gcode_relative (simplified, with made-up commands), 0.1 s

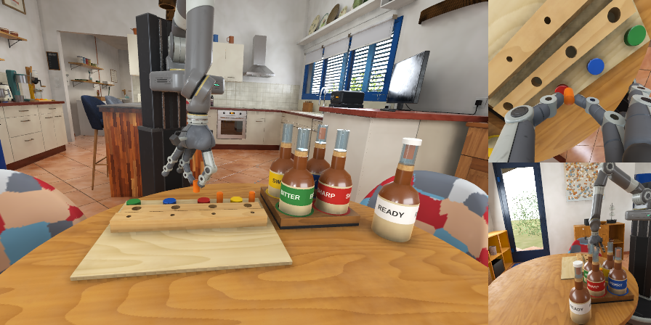R 400 -235 96, -3 0 -100, -100 -8 3, 16, tips 0 -22 175, 30 110 169, 0 17 177, -30 107 171. Camera 936 -707 348, -58 77 -26, 79 61 5

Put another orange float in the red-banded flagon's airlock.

G91 G1 X14.5 Y14.4 Z16.3 A0.0 B0.0 C0.0 S1.1
